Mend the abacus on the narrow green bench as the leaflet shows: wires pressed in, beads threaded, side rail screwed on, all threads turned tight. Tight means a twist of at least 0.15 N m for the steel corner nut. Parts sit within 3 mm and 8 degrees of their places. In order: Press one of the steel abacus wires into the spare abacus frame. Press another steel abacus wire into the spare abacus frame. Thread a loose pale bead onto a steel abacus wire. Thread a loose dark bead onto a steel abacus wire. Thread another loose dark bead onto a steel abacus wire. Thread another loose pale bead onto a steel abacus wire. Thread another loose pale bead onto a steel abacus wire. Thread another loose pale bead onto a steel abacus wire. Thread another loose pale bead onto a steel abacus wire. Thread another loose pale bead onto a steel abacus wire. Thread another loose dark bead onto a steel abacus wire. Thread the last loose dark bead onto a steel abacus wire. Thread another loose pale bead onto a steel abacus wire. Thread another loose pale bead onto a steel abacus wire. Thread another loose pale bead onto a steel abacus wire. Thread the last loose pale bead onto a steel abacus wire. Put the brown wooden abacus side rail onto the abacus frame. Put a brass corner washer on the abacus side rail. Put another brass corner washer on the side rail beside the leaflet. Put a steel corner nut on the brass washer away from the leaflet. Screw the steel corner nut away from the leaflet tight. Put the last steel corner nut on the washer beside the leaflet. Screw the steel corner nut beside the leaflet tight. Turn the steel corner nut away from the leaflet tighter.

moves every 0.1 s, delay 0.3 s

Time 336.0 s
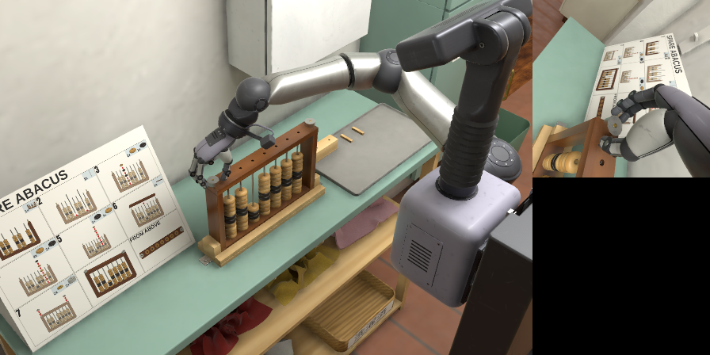C542 R476717495501600500415501448029t512519604i520560605m505560605r492534555e564680529

R501500498499472501500t500504500i500501500m500496500
Rt500503499i500498499m500499499
R501499499t501507498i499495499m500498499r500500498
hold
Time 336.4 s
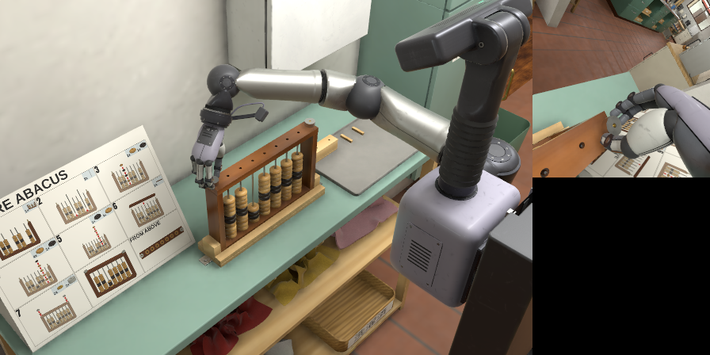C542 R476717495500600499471499404021t512523604i520557606m505555605r492534555e552686519

R500499499501501500500m500497499r500500497
R500499499501516500500i500496499
R500499499501537500500r500500498e527495530
R501499499500555500500t501507498r500500498
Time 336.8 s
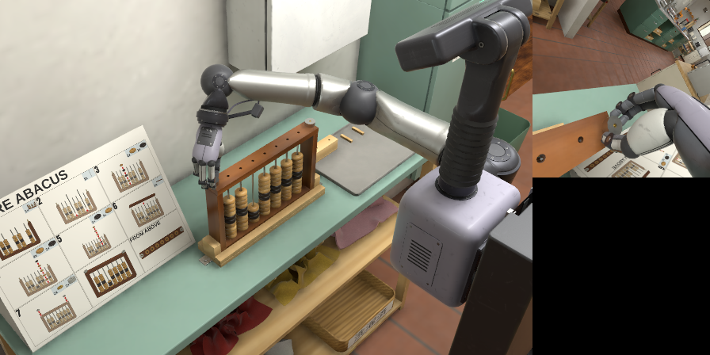C542 R476717495500600500473500404018t513524604i519555605m505555605r492534553e552686518

R502499499500562501500r500500498e537475529
R502499498499563501500t501509498i499495499r500500498
R501499498499563501500i499494499m500497499r500500498
R501499498499562501500t502510498m500496499r500501498
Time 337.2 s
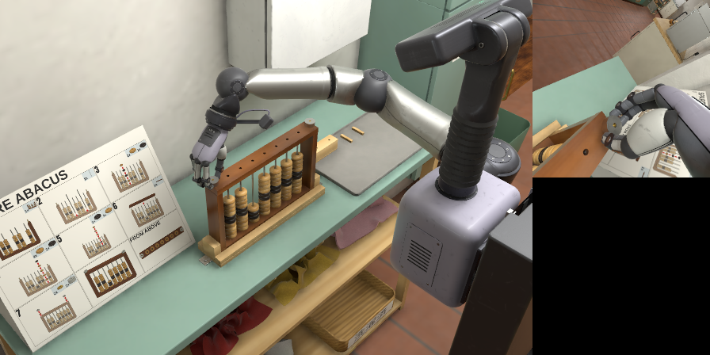C542 R476717495501600501426501433018t512524604i520555605m505554604r492534551e562681529

R500499498500563501500
R500499498500564500500r500501499e489456458
R499499499501566500500r500501499
R499499499501568501500e473481448
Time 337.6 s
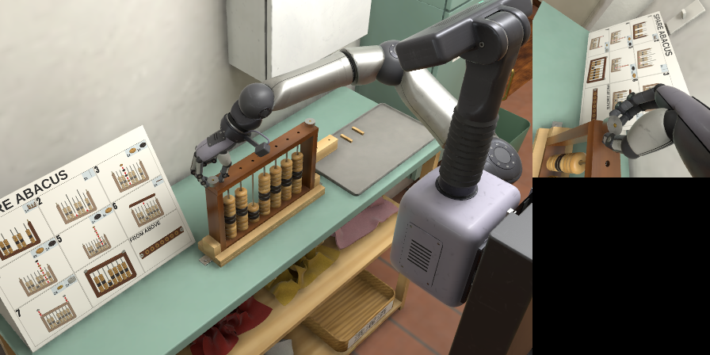C542 R476717495501600500400501503017t511524604i520554605m505554604r492535548e567663525

R499499499502569501500
R499499499501562501500t502506498i499496499m500498499
R499499498501540500500t501502500i500499500m500499500
R500499499501519500500t500499500i500501500m500501500
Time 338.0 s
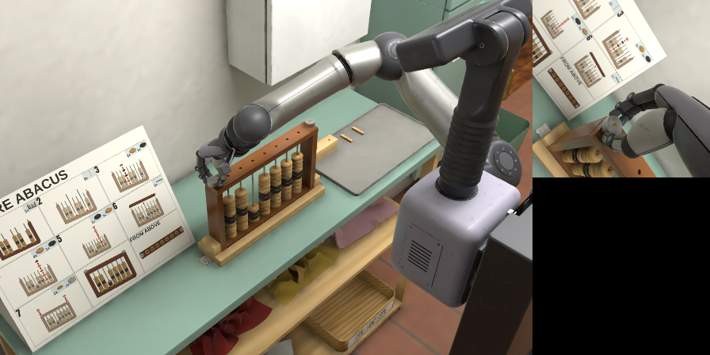C542 R476717495500600499434501575017t511524604i520554605m505554605r492535547e559655507

Rt500498500i500503500m500502500
Rt501497500i500504500m500504500
Rt501497500i500504500m500504500
Ri500503500
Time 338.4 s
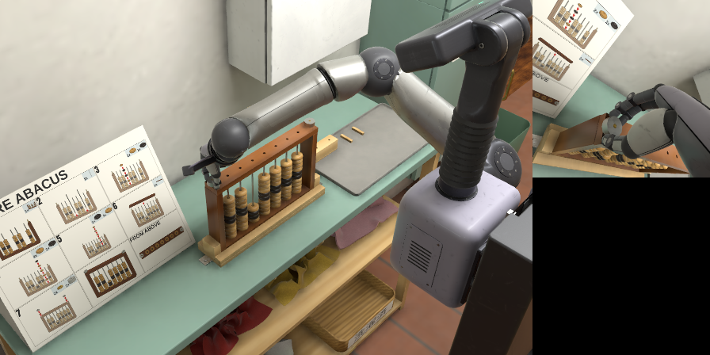C542 R476717495500600500464500593021t510522604i520556606m505555605r492536547e554655499

Ri500502500r500499502
Rt501499500r500499504
Rm500501500r500499505
R500499499500493500500t501499500r500499505e503501508
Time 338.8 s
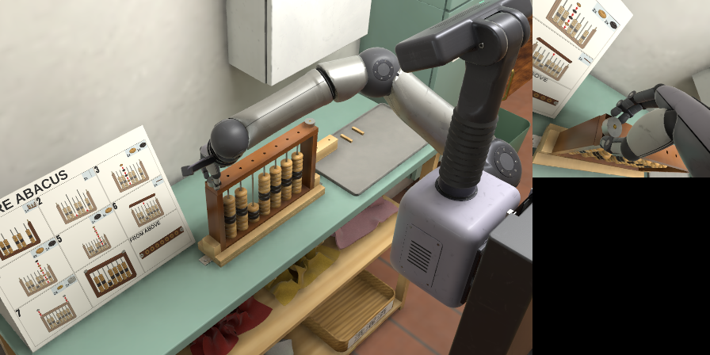C542 R476717495500600500465500594027t511520604i520560606m506559605r492535548e554656499

R500500499500472500500r500499504
R501500500499451499500
R502499500499438499500r500500502e530501550
R502499500500434500500
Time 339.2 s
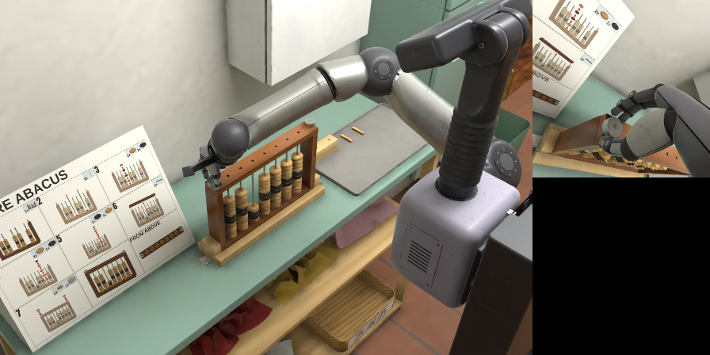C542 R475717494500600500454500589029t512519604i520560606m506560605r492534554e555655502

R500499499500434501500e524525552
R500499499500435501500
R500499500499436500500
R499499501499437500500e499552527
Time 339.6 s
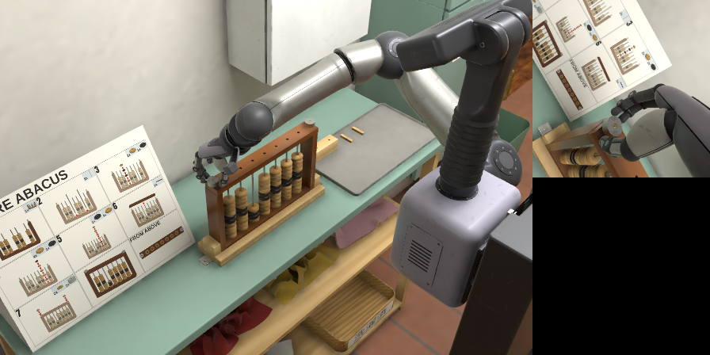C542 R476717495501600500405501531029t512519604i520560606m506560605r492534555e565658519

R499500501499437500500
R499500500499437500500t501502500i500496499m500498500
R499500499500436501500t501505500i500494499m500496500
R499499498500437501500i500494500e461527467
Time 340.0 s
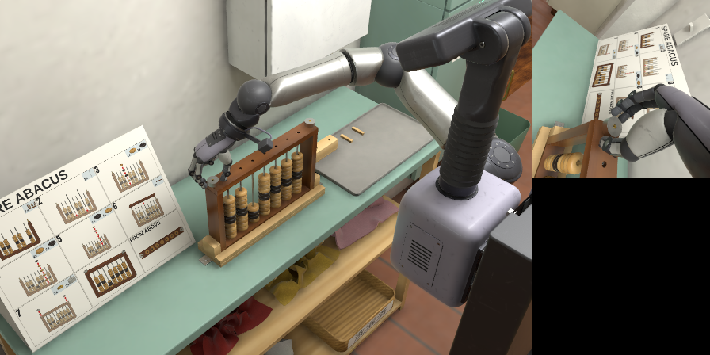C542 R476717495501600500410501456029t512519604i520560606m506560605r492534555e566675529

R500499498499450501500t500504500i500501500m500496500
R501500498499472500500t500499500m500496500
R501500499500489500500t500503499i499498499m500499500
Rt501508498i499495499m500499499r500500498
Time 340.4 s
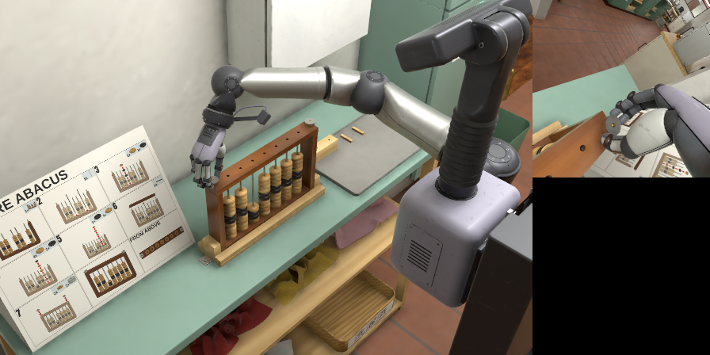C542 R475717495500600500464500407021t513522604i521556605m506556605r492534555e554685521

Rt501508498
Rt500505499i500497500r500500497
R501499499501514500500t500505499m500498499
R501499499501536500500t500506499i499496499m500497499r500500498
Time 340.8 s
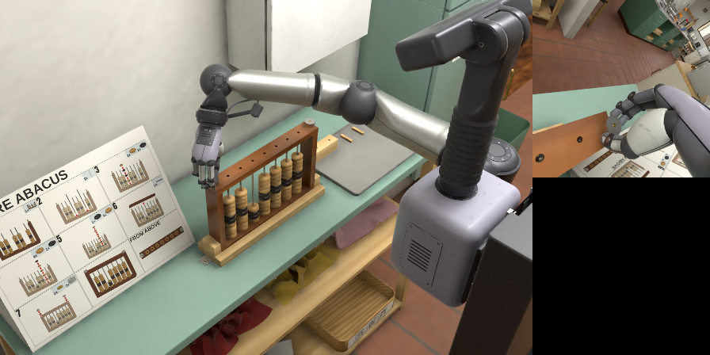C542 R476717495500600499473499404019t513524604i520555605m506555604r492534554e552685518

R502499500501554500500t501507499i499496499r500500498
R502499499500562501500r500500498e537473529
R502499498499563501500t502509498i499494499m499496499r500500498
R501499498499563502500r500500498
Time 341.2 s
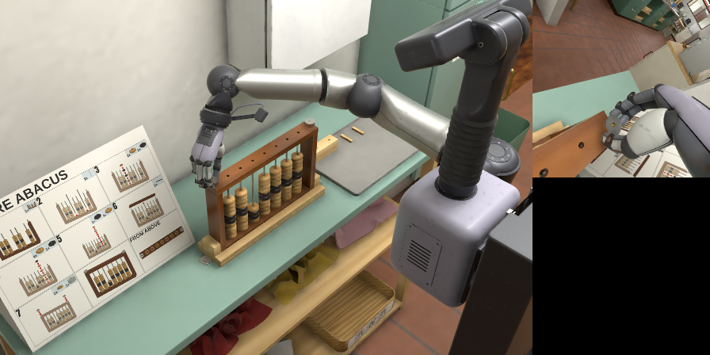C542 R476717495501600501442502419018t512524604i520555605m506554604r492534552e559682526

R501500498499562501500t503510497i499493498r500500498
R501500499500562501500m500496499r500501498
R501500499500562501500
R500499499501564501500e484464449
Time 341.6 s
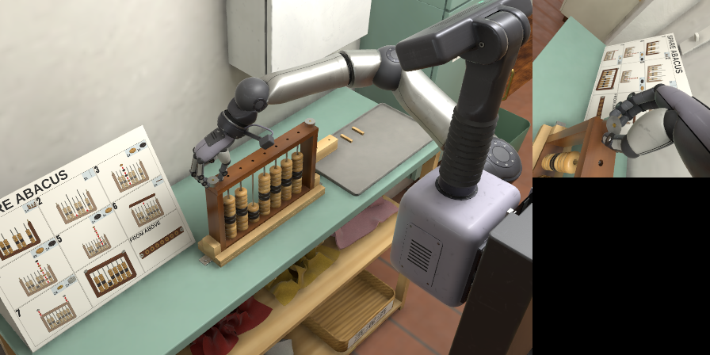C542 R476717495501600500402501483017t512524604i520555605m505554604r492534549e568666527

R499499499501566500500
R499499499501568500500r500501499
R500499499501564500500t502508498i499495499m500497499e469503448
R500499498502545501500t501503500i500498500m500499500
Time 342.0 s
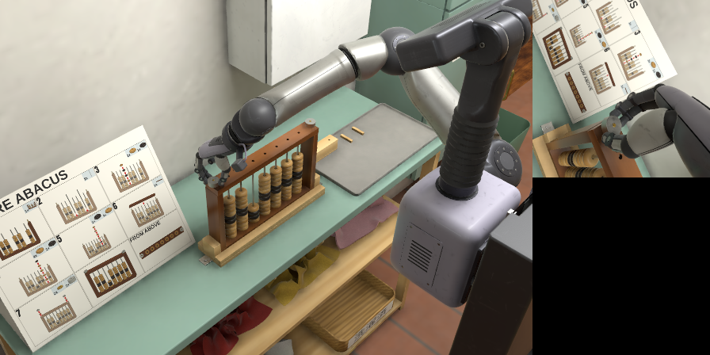C542 R476717495501600499417501556017t512524604i520555605m505553604r492535548e563652510

R500499499501523500500t500499500i500501500m500501500r500499501
Rt500498500i500502500m500502500r500499501
Rt501497500i500504500m500503500
Rm500503500
